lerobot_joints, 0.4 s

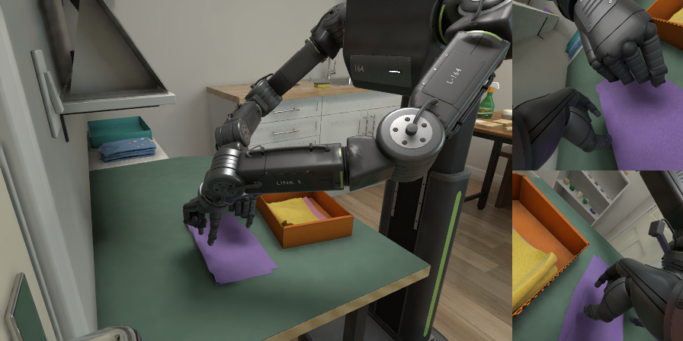R joints 41 27 -68 88 67 -51 -38, 470 -11 48, 7 -1 -100, 13 99 0, 20, tips 12 17 104, 13 62 106, 6 37 63, -8 34 55, -18 33 50. L joints 47 15 -58 59 73 -53 -58, 576 17 48, 12 0 -99, -17 99 -2, 21, tips 12 -16 104, 13 -63 105, 5 -36 62, -8 -34 55, -18 -33 50. Torso joints 799. Base. Camera 719 611 435, -38 -85 -37, -91 41 -1
{"right_j1.pos": 41.4, "right_j2.pos": 27.3, "right_j3.pos": -67.5, "right_j4.pos": 87.7, "right_j5.pos": 66.5, "right_j6.pos": -51.3, "right_j7.pos": -37.7, "right_grip.pos": 25, "right_thumb_x.pos": 12.1, "right_thumb_y.pos": 16.6, "right_thumb_z.pos": 104.2, "right_index_x.pos": 12.6, "right_index_y.pos": 62.4, "right_index_z.pos": 105.6, "right_middle_x.pos": 5.6, "right_middle_y.pos": 36.6, "right_middle_z.pos": 62.6, "right_ring_x.pos": -8.4, "right_ring_y.pos": 34.3, "right_ring_z.pos": 55.0, "right_little_x.pos": -17.6, "right_little_y.pos": 33.3, "right_little_z.pos": 49.8, "left_j1.pos": 46.9, "left_j2.pos": 14.6, "left_j3.pos": -57.8, "left_j4.pos": 59.3, "left_j5.pos": 72.7, "left_j6.pos": -52.9, "left_j7.pos": -58.0, "left_grip.pos": 26, "left_thumb_x.pos": 12.4, "left_thumb_y.pos": -15.7, "left_thumb_z.pos": 104.1, "left_index_x.pos": 12.9, "left_index_y.pos": -62.6, "left_index_z.pos": 105.4, "left_middle_x.pos": 5.4, "left_middle_y.pos": -36.2, "left_middle_z.pos": 61.9, "left_ring_x.pos": -8.2, "left_ring_y.pos": -34.1, "left_ring_z.pos": 55.3, "left_little_x.pos": -18.0, "left_little_y.pos": -32.6, "left_little_z.pos": 50.0, "t1.pos": 798.6, "forward.pos": 0.0, "left.pos": 0.0, "turn_left.pos": 0.0}

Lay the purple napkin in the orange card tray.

{"right_j1.pos": 41.2, "right_j2.pos": 23.7, "right_j3.pos": -69.1, "right_j4.pos": 81.0, "right_j5.pos": 71.5, "right_j6.pos": -51.0, "right_j7.pos": -49.3, "right_grip.pos": 25, "right_thumb_x.pos": 12.2, "right_thumb_y.pos": 16.4, "right_thumb_z.pos": 104.2, "right_index_x.pos": 12.6, "right_index_y.pos": 62.5, "right_index_z.pos": 105.5, "right_middle_x.pos": 5.6, "right_middle_y.pos": 36.6, "right_middle_z.pos": 62.7, "right_ring_x.pos": -8.4, "right_ring_y.pos": 34.2, "right_ring_z.pos": 54.5, "right_little_x.pos": -18.2, "right_little_y.pos": 33.3, "right_little_z.pos": 49.2, "left_j1.pos": 48.9, "left_j2.pos": 8.2, "left_j3.pos": -57.7, "left_j4.pos": 47.0, "left_j5.pos": 77.8, "left_j6.pos": -55.1, "left_j7.pos": -74.5, "left_grip.pos": 26, "left_thumb_x.pos": 12.5, "left_thumb_y.pos": -15.5, "left_thumb_z.pos": 104.1, "left_index_x.pos": 12.9, "left_index_y.pos": -62.6, "left_index_z.pos": 105.4, "left_middle_x.pos": 5.4, "left_middle_y.pos": -36.2, "left_middle_z.pos": 61.9, "left_ring_x.pos": -8.3, "left_ring_y.pos": -34.3, "left_ring_z.pos": 54.5, "left_little_x.pos": -17.6, "left_little_y.pos": -32.1, "left_little_z.pos": 49.4, "t1.pos": 798.6, "forward.pos": -0.1, "left.pos": 0.0, "turn_left.pos": 0.0}
